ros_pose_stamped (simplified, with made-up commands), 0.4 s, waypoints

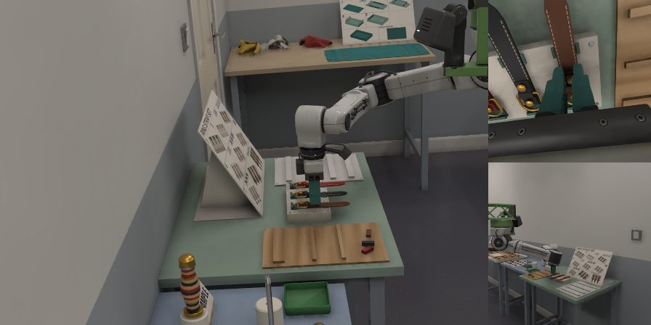R 791 148 47, 0 0 -100, -21 98 0, 13. Base. Camera 489 1775 805, 27 -89 -36, -96 -26 -9
pose: {position: {x: 0.7914, y: 0.1479, z: 0.0468}, orientation: {x: 0.106, y: -0.994, z: -0.002, w: 0.001}}
gripper: {position: 0.0128}
base: {forward: 0.0000, left: 0.0000, turn_left: 0.000}

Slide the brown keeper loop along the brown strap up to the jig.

pose: {position: {x: 0.7916, y: 0.1473, z: 0.0460}, orientation: {x: 0.106, y: -0.994, z: -0.001, w: 0.001}}
gripper: {position: 0.0203}
